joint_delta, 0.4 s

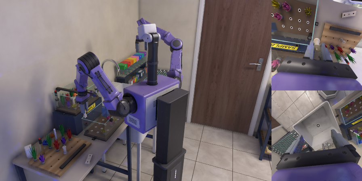R joints 160 37 39 68 77 146 137, 473 -347 538, 0 0 -100, 0 100 0, 94. L joints 162 19 7 118 -13 -56 58, 440 259 222, 0 1 -100, -38 92 1, 23. Torso joints 785. Base. Camera -699 858 929, 66 -63 -41, -70 -72 -1

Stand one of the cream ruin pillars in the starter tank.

R499502502503500498504500 L382380610475513607576497 T501 B500500500
